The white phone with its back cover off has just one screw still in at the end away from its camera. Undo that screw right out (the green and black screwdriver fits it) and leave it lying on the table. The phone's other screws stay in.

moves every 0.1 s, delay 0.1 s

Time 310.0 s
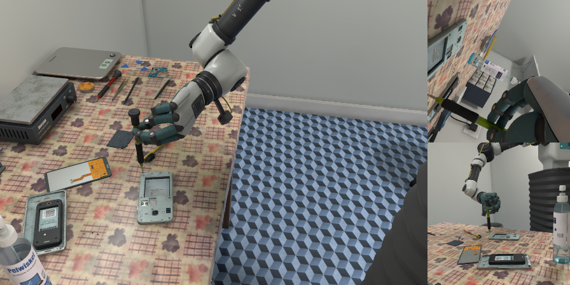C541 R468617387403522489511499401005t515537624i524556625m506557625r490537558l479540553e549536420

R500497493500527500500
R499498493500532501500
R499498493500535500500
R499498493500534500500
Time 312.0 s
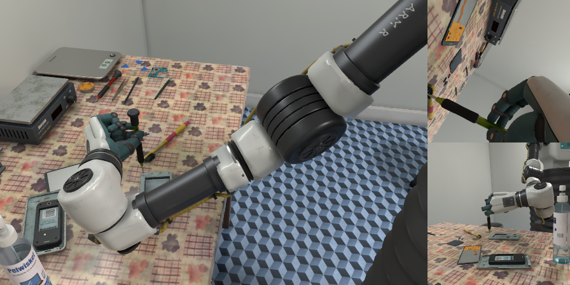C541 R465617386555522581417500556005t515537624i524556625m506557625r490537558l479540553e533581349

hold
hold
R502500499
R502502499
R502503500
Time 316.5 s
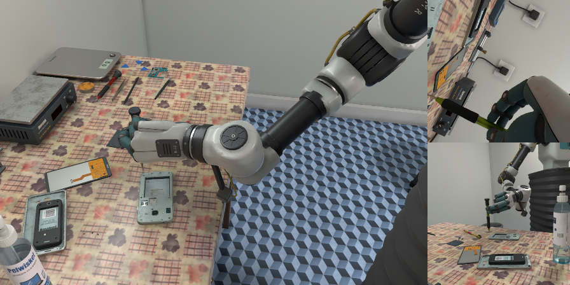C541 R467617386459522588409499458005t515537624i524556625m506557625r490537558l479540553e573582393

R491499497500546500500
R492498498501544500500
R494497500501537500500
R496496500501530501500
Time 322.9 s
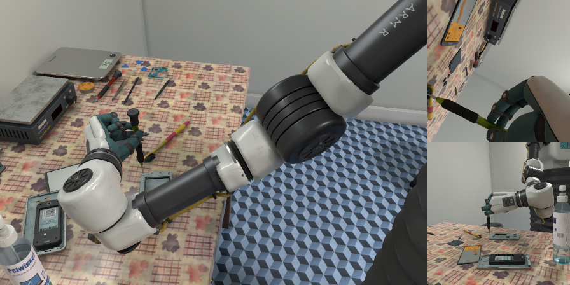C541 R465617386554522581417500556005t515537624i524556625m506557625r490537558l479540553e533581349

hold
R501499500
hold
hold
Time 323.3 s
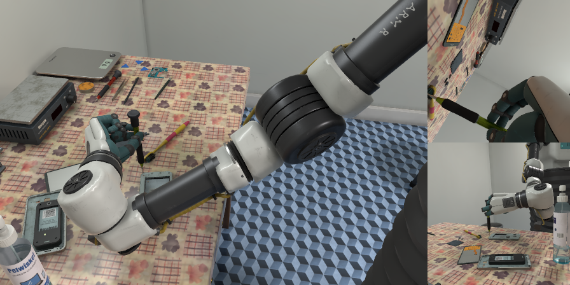C541 R465618386554522581417499556005t515537624i524556625m506557625r490537558l479540553e533581348

R502499499
R502501499499500501500
R502503499
R502503499
R503501499500496500500
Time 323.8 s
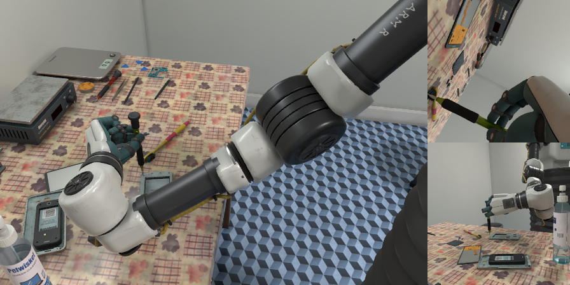C541 R465619386554523581417499556005t515537624i524556625m506557625r490537558l479540553e533581348

R503501499500491500500
R504501499500486500500
R505501498500481500500
R507501499500475500500
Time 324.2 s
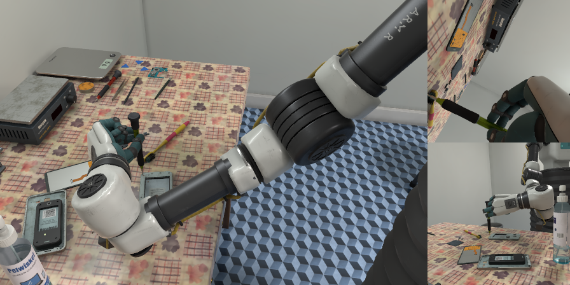C541 R465619385545523586411499546004t515537624i524556625m506557625r490537558l479540553e539584351

R508501499500469500500
R509501500500462500500
R510500501500456500500
R511500502500453500500
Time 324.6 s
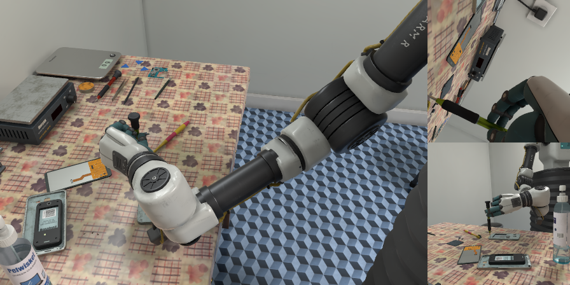C541 R466619385506523597400498506004t514537624i524556625m506557625r490537558l479540553e558591368

R510500503500451500500
R509500503500455499500
R507500502500460499500
R505500502500464499500
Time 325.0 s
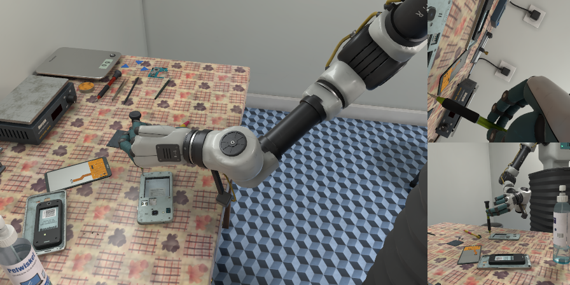C541 R468619386446522581417498445005t515537624i524557625m506557625r490537558l479540553e575578400

R504500503501465499500
R503500504500466499500
R503500504500467499500
R502501504500467499500
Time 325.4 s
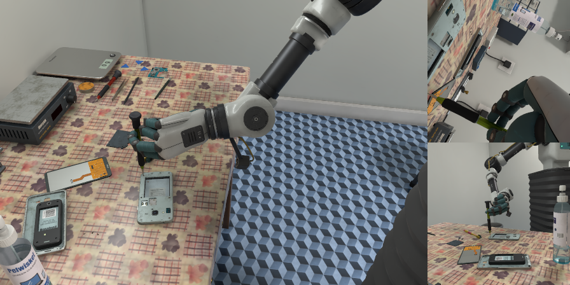C541 R468619386414522546452498412005t515537624i524556625m506557625r490537558l479540553e566552419

R502500505500466499500
R501500505501469499500
R501501505501474499500
R500501503501481499500
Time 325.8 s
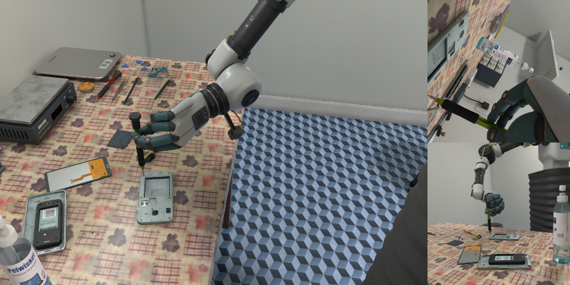C541 R468619387403522503496498400005t515537624i524556625m506557625r490537558l479540553e553538421

R500500503501485499500
R500497502501490499500
R500494501
R500491498500503499500
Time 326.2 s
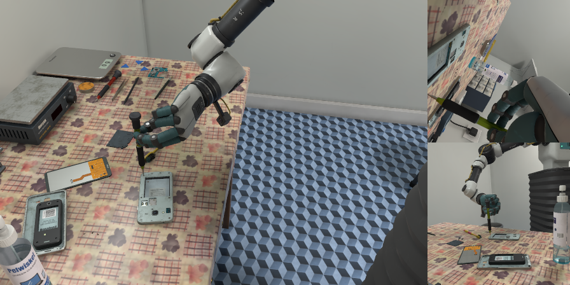C541 R468619387404523482518499402005t515537624i524556625m506557625r490537558l479540553e550539420

R501491495500509500500
R502493494500515500500
R501495494500521500500
R500497494500527500500
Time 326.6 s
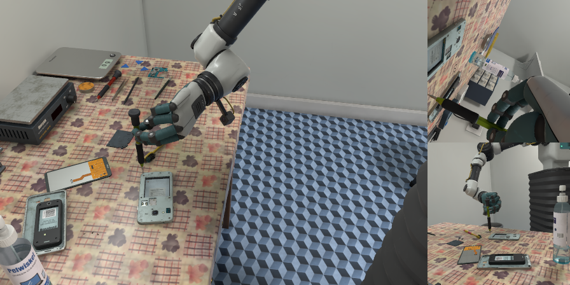C541 R468617387403523492508499400005t515537624i524556625m506557625r490537558l479540553e548534421

R500498494500532501500
R499498493500535501500
R498497493500535500500
R497497493500533500500
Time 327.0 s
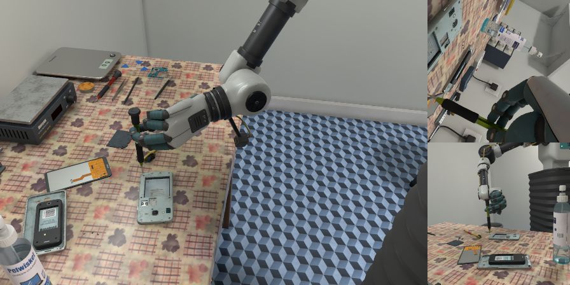C541 R468617387409523534465499406005t515537624i524556625m506557625r490537558l479540553e558541422

R496498493500533500500
R495499493500537501500
R494499493501540500500
R493499493501543500500
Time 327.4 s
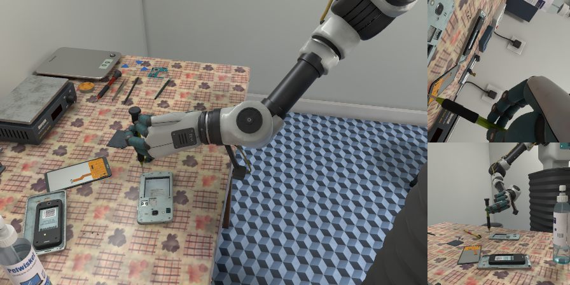C541 R468617386435523572425498433005t515537624i524556625m506557625r490537558l479540553e574568409

R491499494500546500500
R491499496500548500500
R491499497500546500500
R492498498501543500500
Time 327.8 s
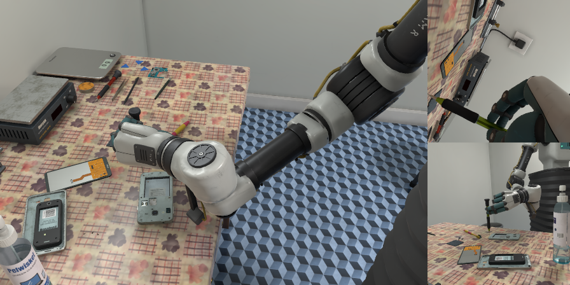C541 R467617386490524597401499490005t515537624i524556625m506557625r490537558l479540553e565589377

R493497499501538500500
R495496500501531500500
R498496501500523501500
R499496501500517501500
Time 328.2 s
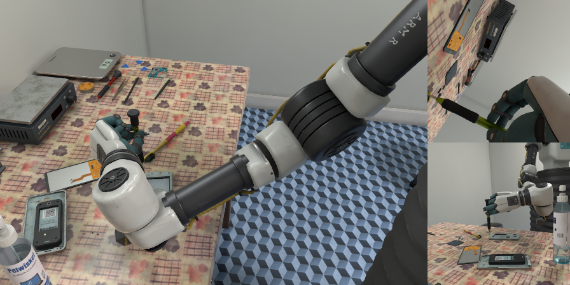C541 R465617385540523589409500541005t515537624i524556625m506557625r490537558l479540553e542586355

R500499501500510501500
R501501500
R501501500500501500500
hold
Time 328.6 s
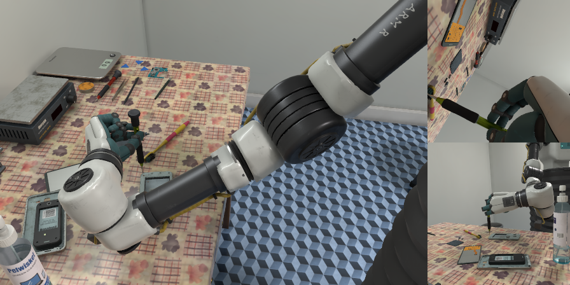C541 R465618385554523581417499556005t515537624i524556625m506557625r490537558l479540553e533581349

R501498500
hold
hold
R501500500
R501502500500500499500
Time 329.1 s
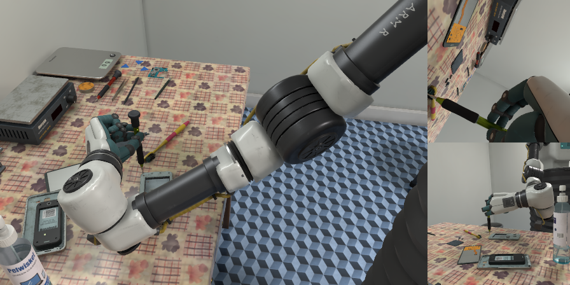C541 R465618386554523581417499556005t515537624i524556625m506557625r490537558l479540553e533581348

R501503499
R502502499500499500500
R502500499500496500500
R503500499500491500500
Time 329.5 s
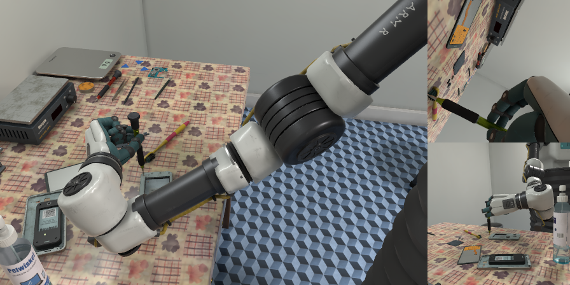C541 R465619385554523581417500556004t515537624i524556625m506557625r490537558l479540553e533580347

R504501499499486500500
R506501499499481500500
R507500499500475500500
R508500499500470500500
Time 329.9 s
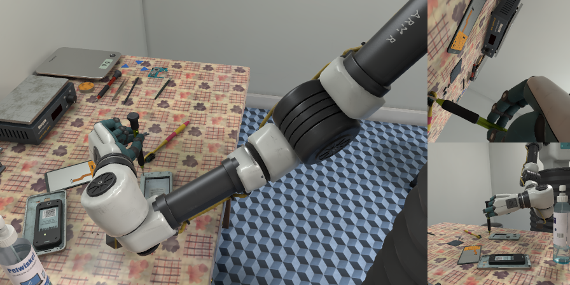C541 R465619385539523589408500540004t515537624i524556625m506557625r490537558l479540553e542586354

R509501500500462499500
R510500501500456500500
R511500502500452500500
R511499503500451500500
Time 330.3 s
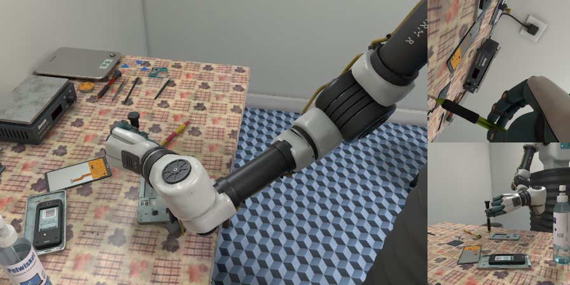C541 R466619386491523597400500491004t515537624i524556625m506557625r490537558l479540553e564590375

R509500503500455500500
R507500502500460500500
R505499502500464499500
R505499502501465499500
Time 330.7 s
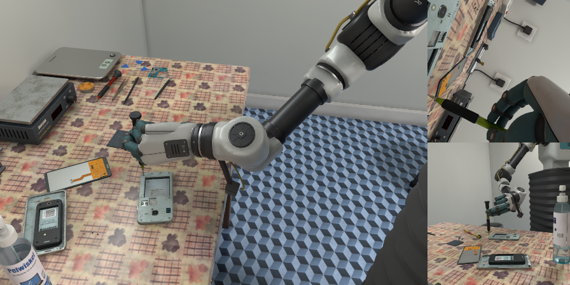C541 R468619386436522574424499435005t515537624i524556625m506557625r490537558l479540553e575571407

R504499503500466499500
R503500504500467499500
R502500504500467499500
R501499504500466499500
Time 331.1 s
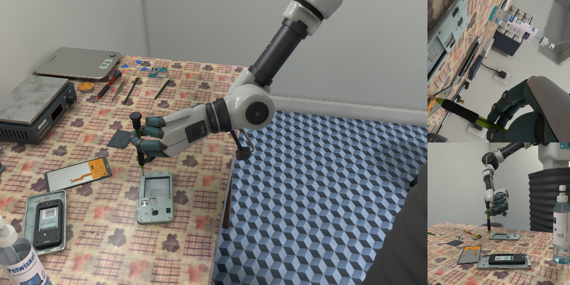C541 R468619387410522536462499407005t515537624i524556625m506557625r490537558l479540553e561546421

R501499504500470499500
R501500504500476499500
R501500503501482499500
R500499502501486499500
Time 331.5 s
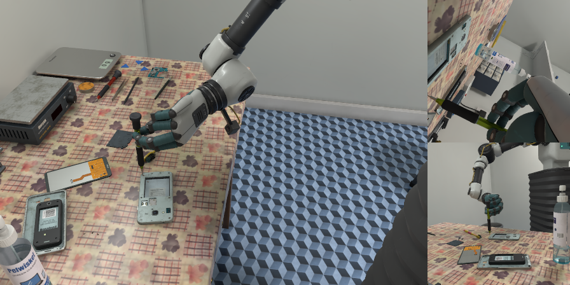C541 R468619387403522497503499400004t515537624i524556625m506557625r490537558l479540553e551538421

R500499501500492499500
R500498500
hold
R501497498501499500500
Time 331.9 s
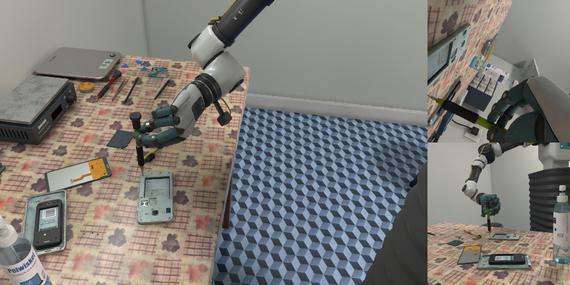C541 R468619388404523484516499401004t515537624i524556625m506557625r490537558l479540553e550538420

hold
hold
R500497499
hold
